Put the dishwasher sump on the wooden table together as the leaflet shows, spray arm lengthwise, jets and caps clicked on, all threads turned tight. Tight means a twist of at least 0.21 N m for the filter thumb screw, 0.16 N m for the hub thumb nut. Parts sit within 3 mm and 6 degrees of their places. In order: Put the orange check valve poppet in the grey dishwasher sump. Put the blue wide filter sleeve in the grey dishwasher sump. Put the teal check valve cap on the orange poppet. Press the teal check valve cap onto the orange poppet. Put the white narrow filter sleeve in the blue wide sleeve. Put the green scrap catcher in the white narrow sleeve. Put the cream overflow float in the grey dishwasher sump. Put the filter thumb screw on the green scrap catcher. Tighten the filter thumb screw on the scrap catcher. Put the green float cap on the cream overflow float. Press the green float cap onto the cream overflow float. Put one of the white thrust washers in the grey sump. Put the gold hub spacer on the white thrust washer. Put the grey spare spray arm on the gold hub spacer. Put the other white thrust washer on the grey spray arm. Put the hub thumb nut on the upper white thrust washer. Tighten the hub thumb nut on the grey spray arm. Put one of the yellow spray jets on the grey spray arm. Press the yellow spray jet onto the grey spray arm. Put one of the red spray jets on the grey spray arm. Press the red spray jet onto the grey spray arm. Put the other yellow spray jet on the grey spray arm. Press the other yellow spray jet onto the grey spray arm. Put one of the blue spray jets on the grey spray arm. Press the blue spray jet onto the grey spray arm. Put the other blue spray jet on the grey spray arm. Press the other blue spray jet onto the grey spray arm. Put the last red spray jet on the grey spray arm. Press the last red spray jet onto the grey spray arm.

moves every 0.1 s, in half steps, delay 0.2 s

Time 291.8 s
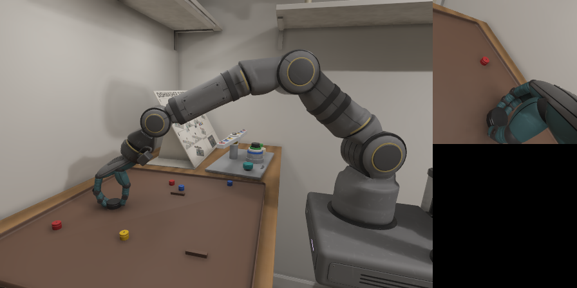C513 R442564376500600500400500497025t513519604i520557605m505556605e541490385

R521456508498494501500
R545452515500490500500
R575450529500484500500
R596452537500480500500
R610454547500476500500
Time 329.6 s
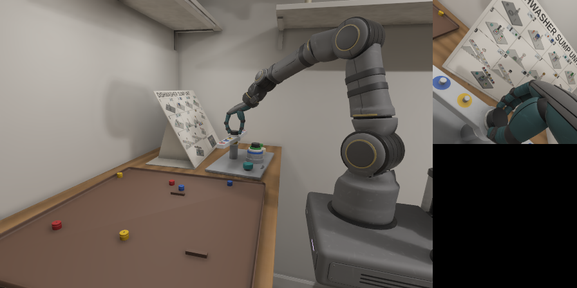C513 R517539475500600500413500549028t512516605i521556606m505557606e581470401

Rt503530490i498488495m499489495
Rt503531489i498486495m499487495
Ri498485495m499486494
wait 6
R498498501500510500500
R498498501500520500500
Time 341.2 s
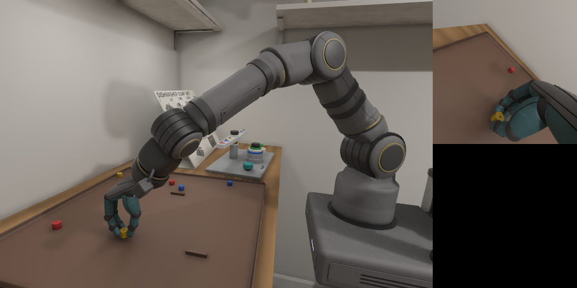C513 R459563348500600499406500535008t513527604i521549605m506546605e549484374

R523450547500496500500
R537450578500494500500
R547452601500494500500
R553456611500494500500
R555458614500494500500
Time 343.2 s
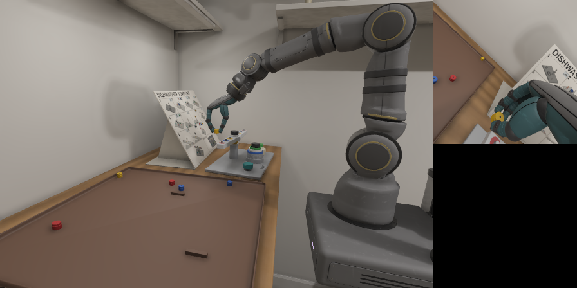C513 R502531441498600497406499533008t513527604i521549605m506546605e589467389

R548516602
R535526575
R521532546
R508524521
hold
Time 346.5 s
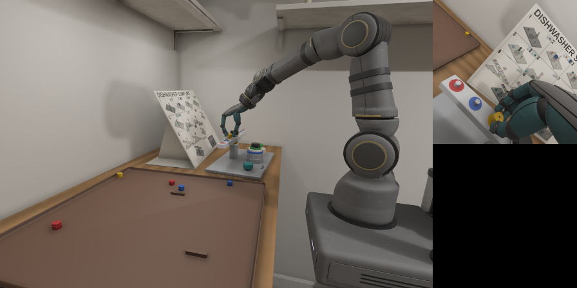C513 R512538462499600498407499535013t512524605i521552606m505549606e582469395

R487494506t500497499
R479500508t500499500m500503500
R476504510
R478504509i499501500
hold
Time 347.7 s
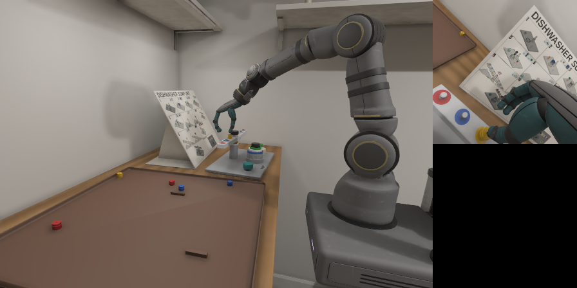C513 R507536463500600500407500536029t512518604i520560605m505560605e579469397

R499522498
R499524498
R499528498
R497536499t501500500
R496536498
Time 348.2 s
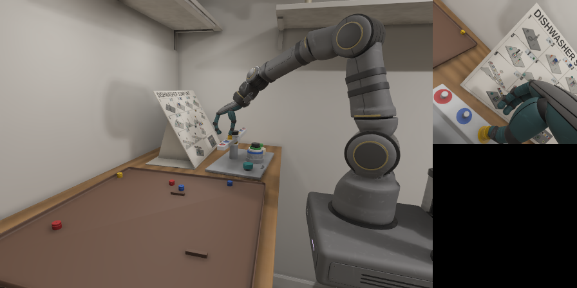C513 R507538463499600500407499536028t512519604i520560605m505560605e579469397

R494538499t501500501
R493538500
R492536503498498501500t502499502
R496534505
R499530503
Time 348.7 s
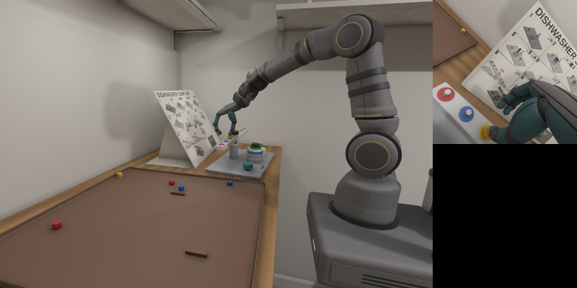C513 R507539463501600500407501536028t512519603i520560605m505560605e578470398

R500516500t502500502
R499502498
R496502498t501499502
R496508498
R499520498
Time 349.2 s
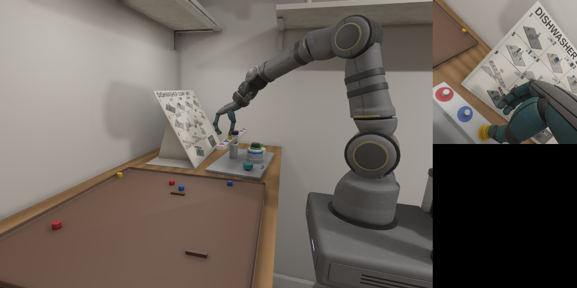C513 R507538463501600499407501536028t513519605i520560605m505560605e579470398

R499532498
R501538497
R499540498
Rt502497501
R496536500t502496501
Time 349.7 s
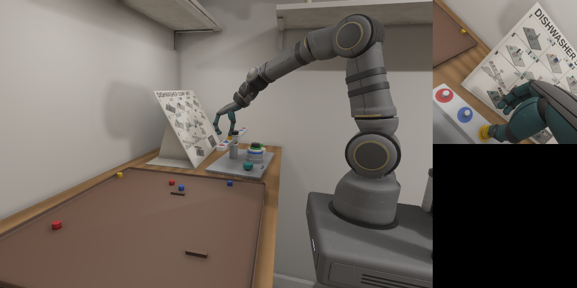C513 R508538463500600500407500536026t512521605i520560605m505560605e578469398

R496522500
R496506500t502495501
R497494499
R500484500
R504484500t501496500
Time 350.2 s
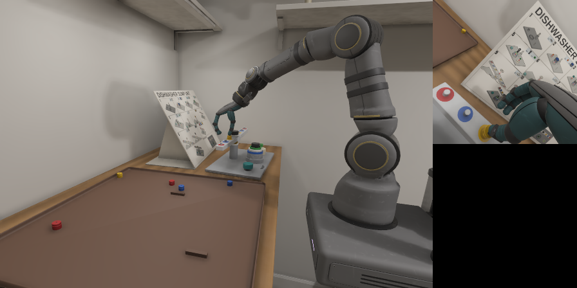C513 R507538463501600499407501535028t513519605i520560605m505560605e578470398

R507488500t499500499
R517496494t499502499
R527500490
R525506491
R516512495t499501500
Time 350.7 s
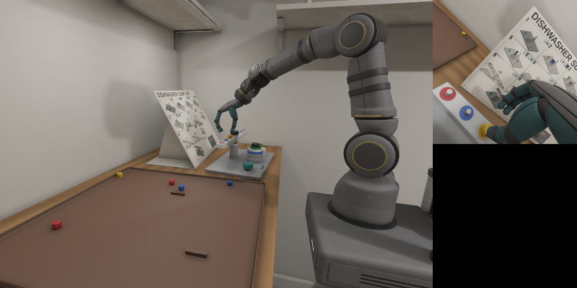C513 R510536462500600500406500535029t513518605i520560605m505560605e582469396

R506520499
R502526499
R500520500
hold
hold
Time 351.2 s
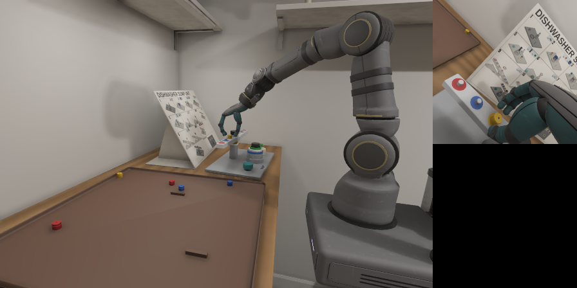C513 R512540461500600500406500535028t513519605i520560605m505560605e582469395

hold
Rt500503500i500497500m500497500
Rt500505500i500495500m500495500
Rt500505500i500495500m500495500
Rt500505500i500495500m500495500
Rt500504500i500495500m500495500
Rt500504500i500494500m500495500
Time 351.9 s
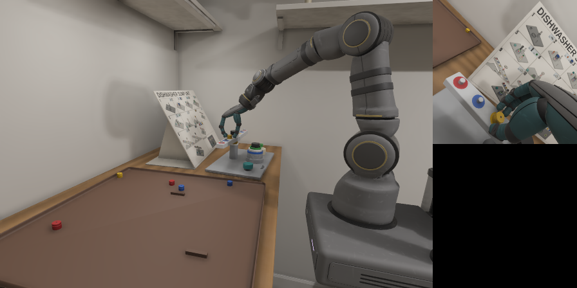C513 R512540461500600500406500535019t513524605i520555605m505555605e582469395

Rt500505500i500494500m500494500
Rt500500499i500494500m500499500
Rt500504499i500498499m500498499
Rt501507498i499498498m500498498
Ri500500499
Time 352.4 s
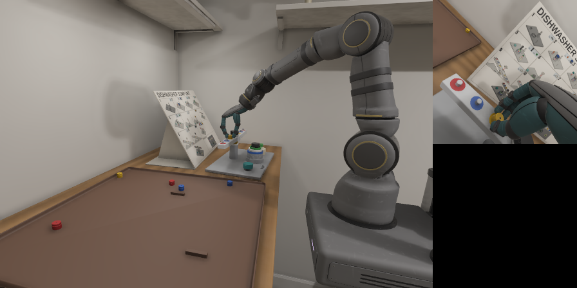C513 R512540461500600500406500535011t513526605i520548606m505550606e582469395

Rt501505498
R502500499t500504499i500498499
R502494499
R500490500
R498490501
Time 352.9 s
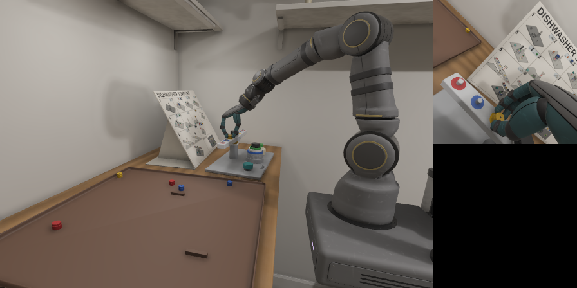C513 R512540461500600500406500535010t513527604i520549605m505550605e582469395

hold
Rt501506499
Ri499498500
Rt501507498m500497499
Rt501505499m500498500
R500502500t500501500i500499500m500499500
R500504500t500499500i500500499m500500499
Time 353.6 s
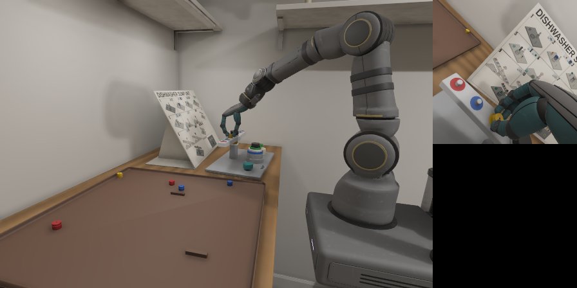C513 R512539461500600500406500535010t513527605i520549605m505551606e583469395

Rt500499499i500501499m500501499
R500496500t500498500i500503500m500502500
R498480501t500497500i500503500m500503500
R495466496t500495500i500506500m500506500
R478460476500504500500t500490500i500511500m500511500
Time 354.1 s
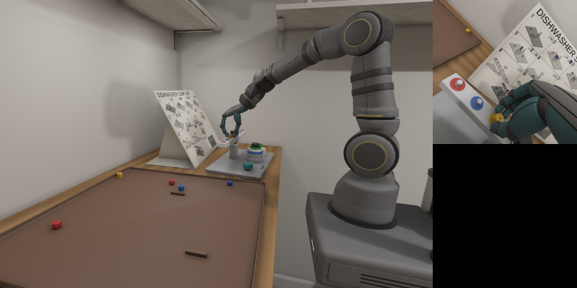C513 R513539461500600500406500535014t512525605i520551605m505552605e583468395

R457462454500506500500i500510500
R437472433500510500500i500507500
R426482419500512500500t500498500
R421494412500512500500
R420504411500514500500
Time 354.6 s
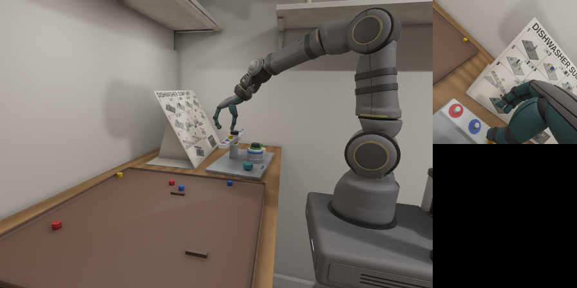C513 R504531452500600500408500540035t512515605i520563605m505563605e585468391

R422524417500514500500
R426542419498514501500
R428554422498514501500
R431560423498514501500
R432564425500514500500
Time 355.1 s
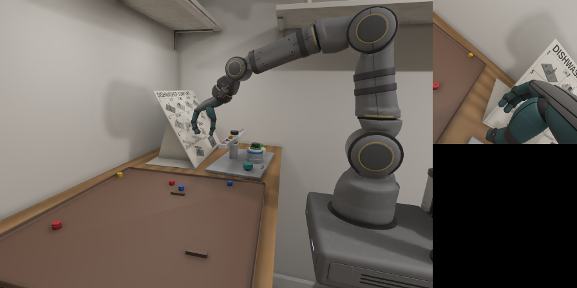C513 R487536432500600500413500549036t512515605i520563605m505564605e579469391

R435566430500514500500
R441566436501514502500
R450564446499514503500
R467558462
R481548481
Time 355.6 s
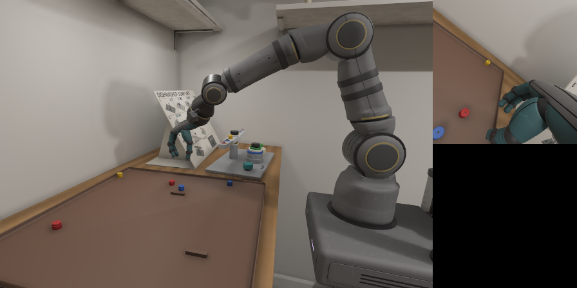C513 R472551416500600500419500558036t512515605i520563605m505564605e564473389

R493528493500502500500
hold
hold
hold
hold
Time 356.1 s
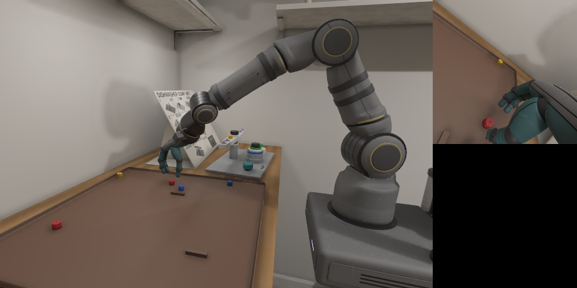C513 R469559411500600500421500561036t512515605i520563605m505564605e560475388

R499500503
R500500504
hold
hold
R501498502
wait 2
R500512500t500504500i500498501m500497500
R500524500t500507500i500496501m500495500
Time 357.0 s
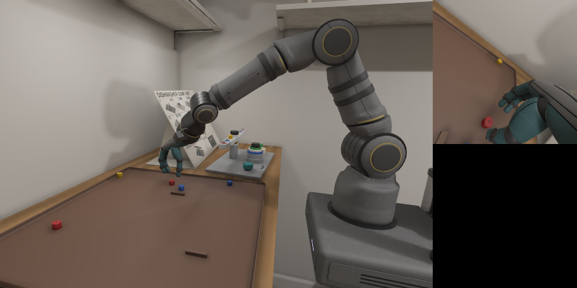C513 R469558412500600500421500561036t512515605i520563605m505564605e560475388

R500532500i500495500m500495500
R500530500t500506500i500493500m500495500
R500522500t500505500i500493500m500495500
R501516502t500505500i500494500m500495500
Rt500505500i500493500m500495500
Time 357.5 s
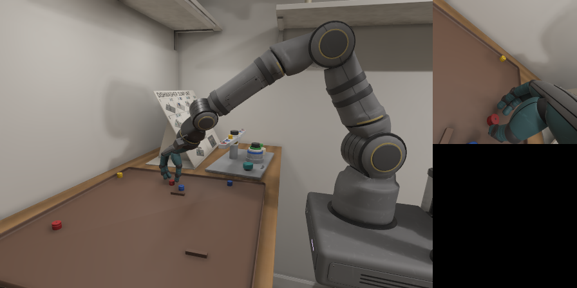C513 R469564412500600500421500561022t512522605i520557606m505557605e557477387

Rt500505500i500493500m500495500
R500500500t500505500i500493500m500495500
Rt500500499i499499499m500495500
Rt501500499m500494500
Rt501506498i499494498m500499499
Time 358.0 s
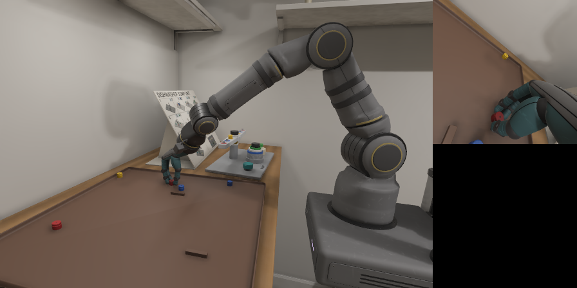C513 R469565412500600500421500561010t512527605i521549607m505550606e557477387

Rt501511498i499492499m500499499
hold
Rm500498499
hold
R501494502
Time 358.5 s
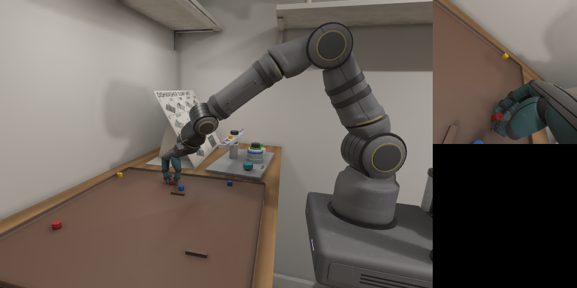C513 R469565412500600500421500561009t511528605i521549607m506549606e557477387

R501486502
R501476502
R499466503
R502454515500498500500
R507444533500496500500
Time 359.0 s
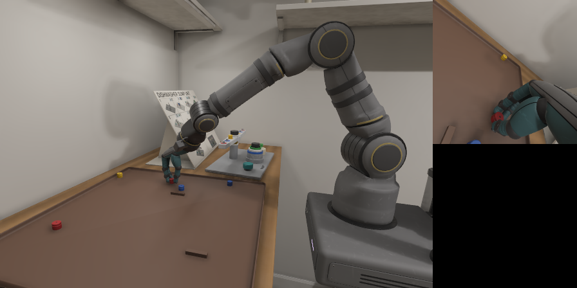C513 R469562412500600500421500561008t511528605i521549607m506549606e559476387

R517434558500492500500
R527430577500488500500
R538428587500484500500
R551432589500484500500
R565436582500482500500
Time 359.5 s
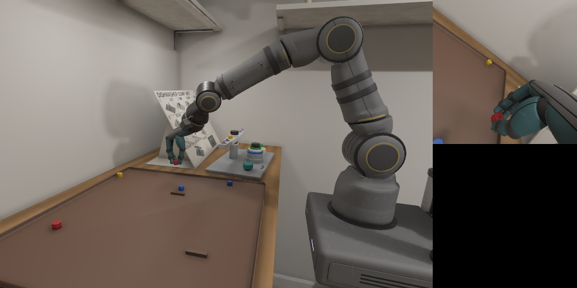C513 R473549423500600500417500556008t511528605i521549607m506549606e567472392

R579440573500480500500
R589444560500480500500t503509497
R598452547499482498500t503510497i499493497m499497498
R600474532499482498500i499492497m499496498
R594498519500484500500t503511497i498492497
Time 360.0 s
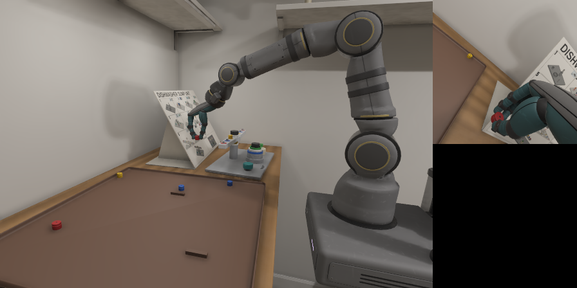C513 R489535440499600500410499544008t511528605i521549607m506549606e581468392

R569520509500488500500
R543530504t503509498m500499500
R518526503t503508498i498493498
hold
hold
